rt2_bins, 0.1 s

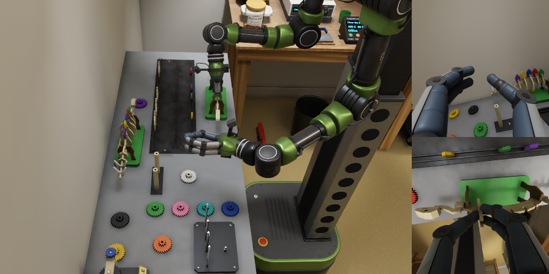R 408 -126 979, -11 -11 -99, 0 -99 11, 0, tips 0 -8 144, 12 8 146, -12 7 146. L 526 280 1127, 99 -5 12, -1 -94 -34, 22, tips 0 20 145, 12 -19 147, -12 -19 147. Base. Camera 546 1059 1945, -6 -69 -72, -100 4 5

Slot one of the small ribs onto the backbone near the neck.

0 128 128 129 128 128 128 255 128 121 132 128 134 131 128 134 131 128 128 128 128 128 128 211 128 128 128 128 128 128 128 128 128 128 128 128
